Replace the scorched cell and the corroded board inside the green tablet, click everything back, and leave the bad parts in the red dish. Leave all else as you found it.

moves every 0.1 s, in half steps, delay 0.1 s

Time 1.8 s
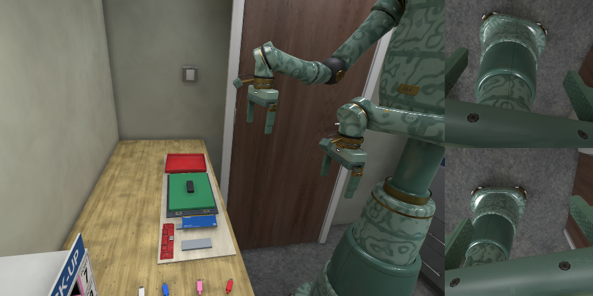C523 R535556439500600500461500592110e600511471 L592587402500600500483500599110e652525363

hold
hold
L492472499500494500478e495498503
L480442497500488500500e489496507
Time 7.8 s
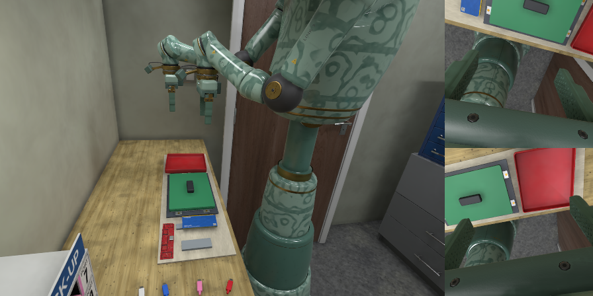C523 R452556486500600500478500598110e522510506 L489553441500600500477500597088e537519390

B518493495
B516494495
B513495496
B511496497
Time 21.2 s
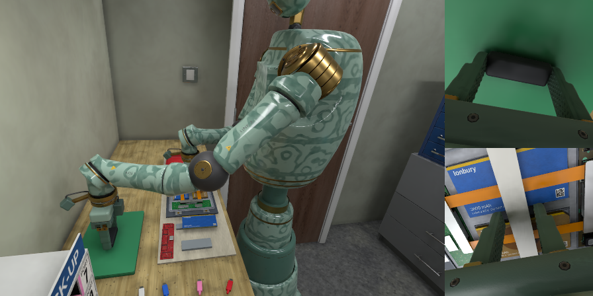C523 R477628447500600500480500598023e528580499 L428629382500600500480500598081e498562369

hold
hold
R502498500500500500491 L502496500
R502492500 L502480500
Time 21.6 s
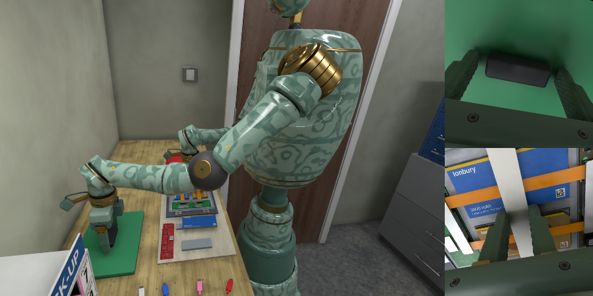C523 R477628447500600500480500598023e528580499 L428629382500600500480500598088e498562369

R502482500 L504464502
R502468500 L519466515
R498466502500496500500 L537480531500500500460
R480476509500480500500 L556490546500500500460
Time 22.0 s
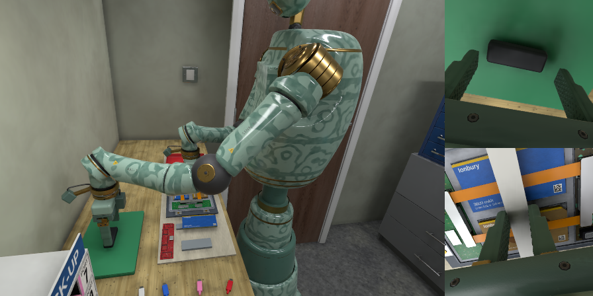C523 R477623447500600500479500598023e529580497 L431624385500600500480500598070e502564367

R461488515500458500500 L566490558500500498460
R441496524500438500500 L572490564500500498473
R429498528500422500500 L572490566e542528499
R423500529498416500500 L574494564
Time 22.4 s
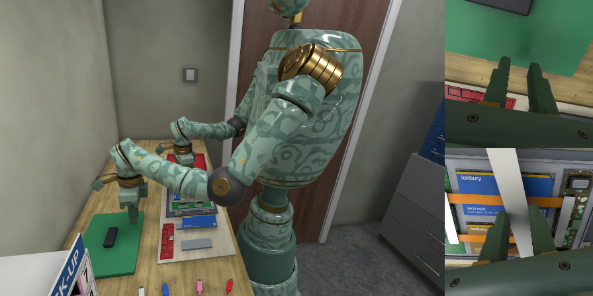C523 R466621452500600500441500581023e518576502 L445622398500600500480500598021e511571366

R421502529498416502500 L574496562
R421508531498414502500 L574498564
R423512531500414502500 L574500564
R421514531500414502500 L574504566
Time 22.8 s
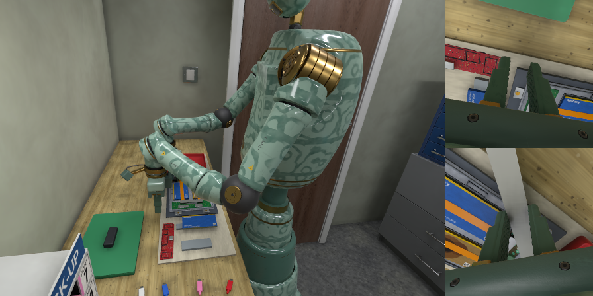C523 R452623457500600500408500540023e507569505 L459621409500600500480500598021e517575368

R425514529500418502500 L572506564
R437516524498430502500 L574510564
R455520518498448502500 L572510562
R476514509500472502500 L560508550
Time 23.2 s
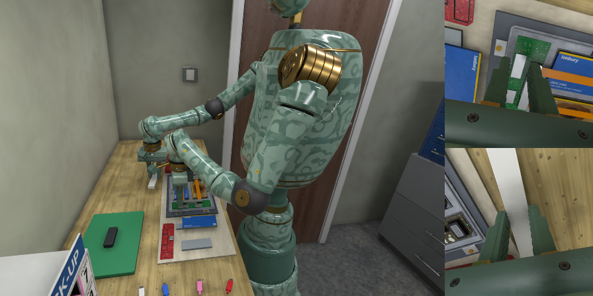C523 R436627463500600500401500484023e496558503 L476623423500600500480500598021e526581374

L541504537
L523502519
R502500500500500500500
hold
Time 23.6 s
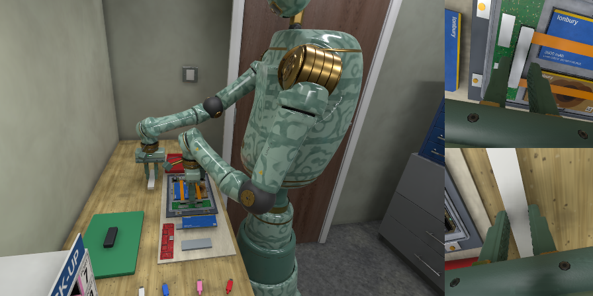C523 R435627463500600500402500480023e495558502 L481624428500600500480500598021e529582376

hold
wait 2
L500500498
hold
hold
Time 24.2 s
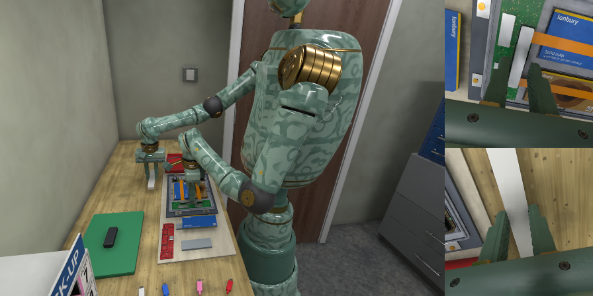C523 R435627463500600500402500480023e495558502 L481624428500600500480500598021e529582376

hold
R500516500 L500516500
R502532500 L500530500500502502500
R502526500 L500526500
R500510500
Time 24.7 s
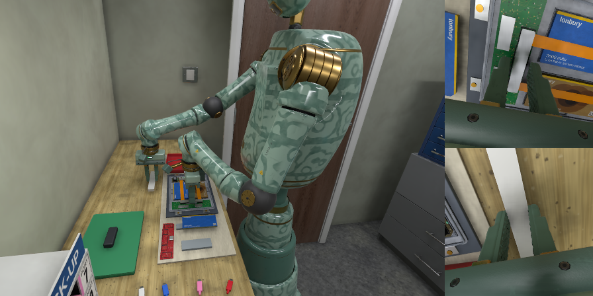C523 R436631463500600500402500480023e495558501 L481627428500600500480500598021e529582375

R500502500
L500500500
hold
R500502500500500500511 L500500500500498500487
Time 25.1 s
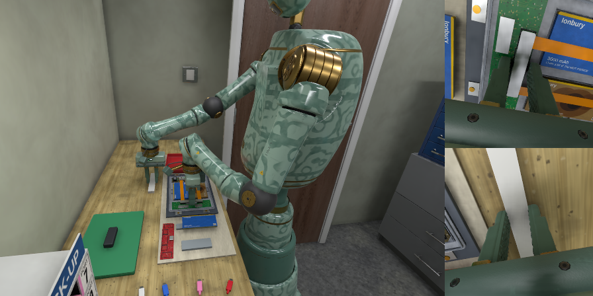C523 R436632463500600500402500480023e495557500 L481628428499600500481500598021e530582375

hold
L500498500500500500500
hold
R502490500 L500496500
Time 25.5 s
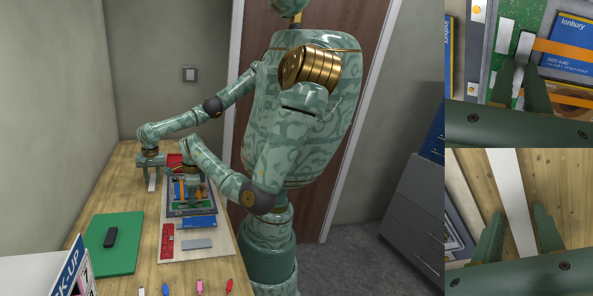C523 R435632463500600500402500480034e495557500 L481629428500600500480500598013e530582375

R502478502 L500490500
R500476502 L500488498
R500486500 L502494500
L502498500
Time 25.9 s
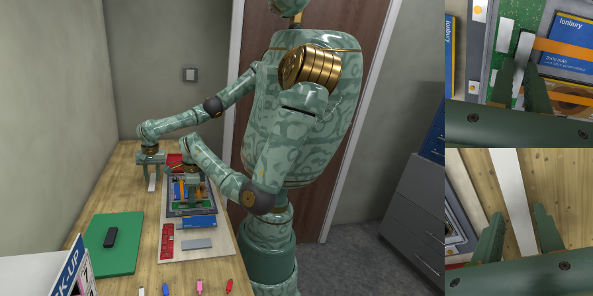C523 R435629463500600500402500480034e495558502 L481627428499600500480500598013e530582375

hold
hold
R516492501500520500487 L500484500
R534488503500542500500 L504472498500504500500
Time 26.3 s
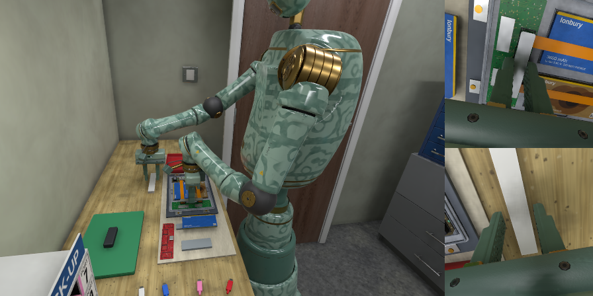C523 R436628463500600500401500484025e496559503 L481626428500600500480500598013e530582375

R550484504500564500500 L515474481500520500500
R558482504500578498500 L531486461498540500500
R562482504500584498500 L544494440498562500500
R564486504500586500500 L554496428500578500500
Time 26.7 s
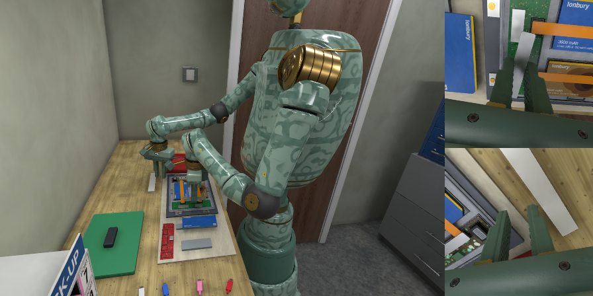C523 R446625464500600500404500528021e502565508 L485622423499600500500500600013e531581371

R564490504500586500500 L559498422500584498500
R562492504500586498500e550534510 L559500422500586498500
R562496504500588498500 L559506422500586498500
R560500504502584498500 L559512422500586498500
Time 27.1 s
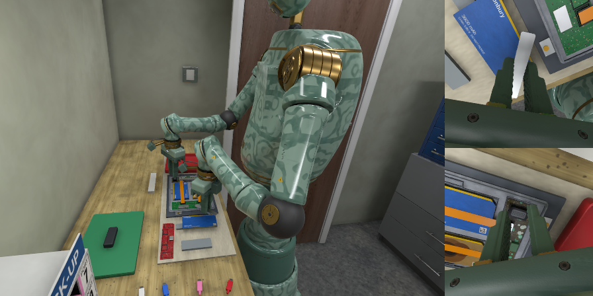C523 R459623465499600499438500578021e513574512 L497622407499600500557500582013e537575350

R552502504502568498500 L559518422498586500500
R538500503500550500500 L557520424498582500500
R520500501500528500500 L548516438500568500500
L532512455500550500500e523454457
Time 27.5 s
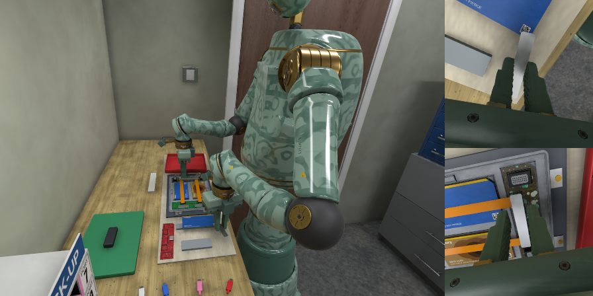C523 R469623465499600500479500598021e525580511 L510626390499600500595501532013e546559329

L517508475500528500500
hold
hold
hold
R500516500 L500516500500502500500
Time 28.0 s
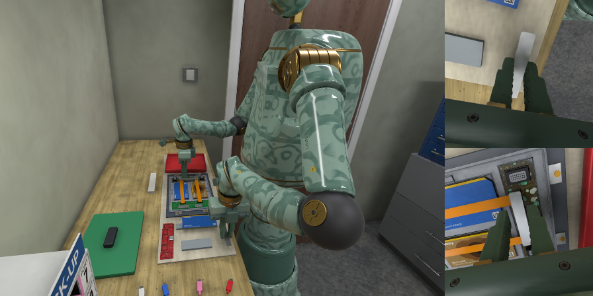C523 R468623465500600500479500598021e525580511 L512627387499600500598501520013e548556326

R500530500 L502530500
R500526500 L502526500
R500512500500500500487 L500512500500500500511
L500502500
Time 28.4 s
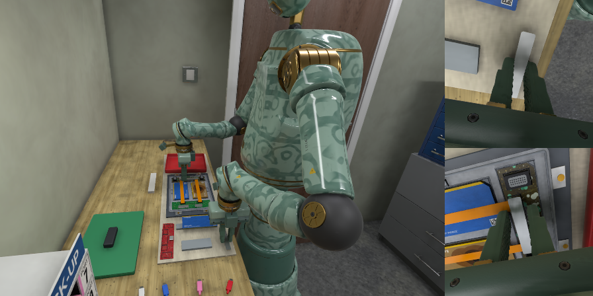C523 R468628465500600500479500598021e525580511 L512632387499600500598501519013e548557327

hold
hold
R502498500 L500496500
R502492500 L500484500
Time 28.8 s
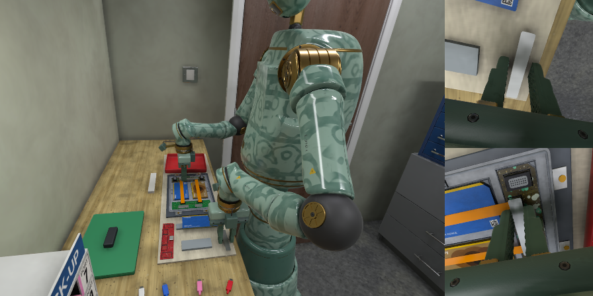C523 R468628465500600500480500598013e525579511 L512632387499600500598501519024e548557327

R502482500 L498472504
R502468500 L489472524
R498466504500496500500 L476478551
R479476523500480500500 L459478577
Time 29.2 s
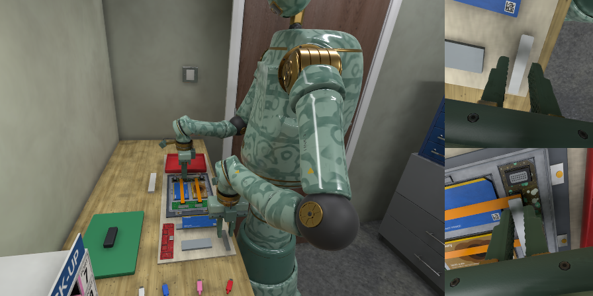C523 R469623465500600500479500598013e525580511 L511627390499600500598501519024e547557327

R459490543500460500500 L447478594
R440496566500438500500 L443482602
R429498580500422500500 L446488604
R423500587498416500500 L446496604500498500500
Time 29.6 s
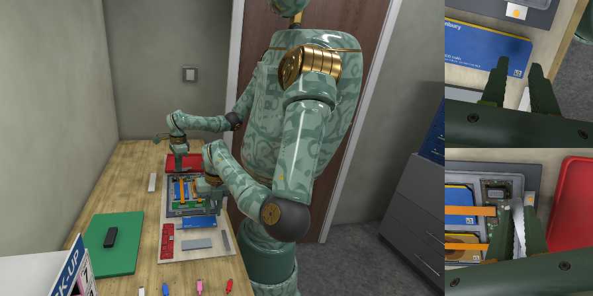C523 R459621475500600500448500585013e519576517 L500623409500600500598500519024e537570343

R423504587498416500500 L447502598
R421504587500414500500 L457504582e461522585
R421506587500412502500 L468504559
R423506587500414502500 L485504531
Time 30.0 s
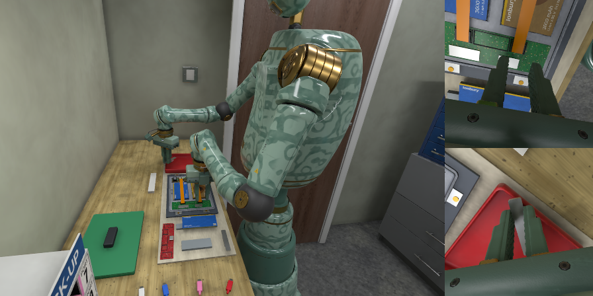C523 R441622496501600499405501532013e506565528 L489624429500600500598500520024e524578366

R425510585500418502500 L496500510
R436520570500430502500
R456530550500448502500
R477522527502472502500
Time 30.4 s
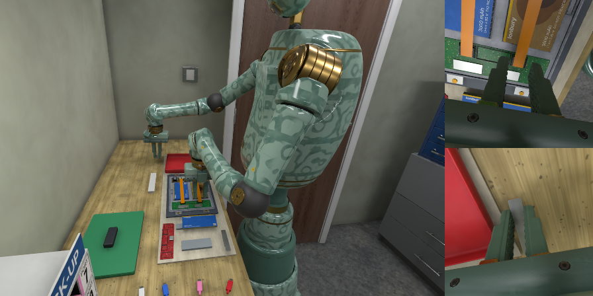C523 R429626509501600499401501488013e498558528 L488624430500600500598500520024e524578368

R492508508
R500502498500498502500
hold
hold
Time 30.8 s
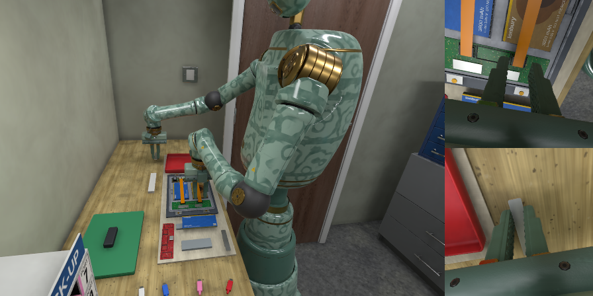C523 R427628511500600499402500480013e496555526 L489624430500600500598500520024e524578368

R502516500 L500516500
R502530500 L502532500
R502526500 L502528500
R500510498502500502511 L500510500500500502485
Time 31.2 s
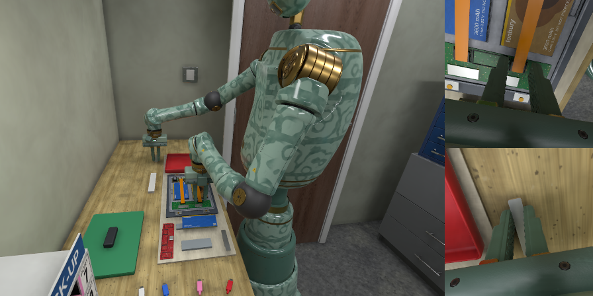C523 R427632511500600499402500480013e495556524 L489628430500600500598500520024e524578368

R500502500
R500500500500500500500 L500500500500500500500
hold
R500496500 L500498500500500500493
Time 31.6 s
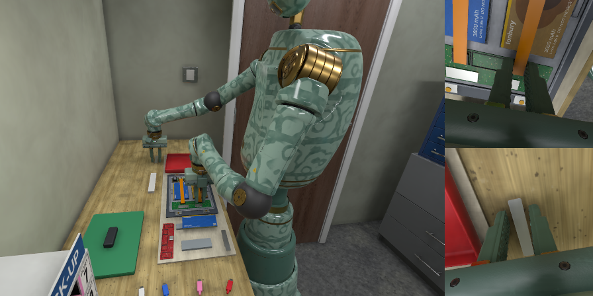C523 R427632511500600500402500480024e495555523 L489629430499600500598501520015e525578368

R502486500 L500492500
R506472498 L500482500
R529462481 L502472498
R557460462500500500497 L500468496
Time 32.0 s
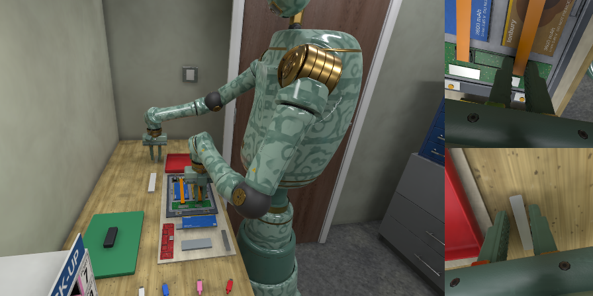C523 R427628511500600500402500480024e496556525 L489627430499600500598501520015e524578368

R586470443 L491476472
R606482430 L482488445
R615492422 L471496413
R617496422 L464498395e511472426
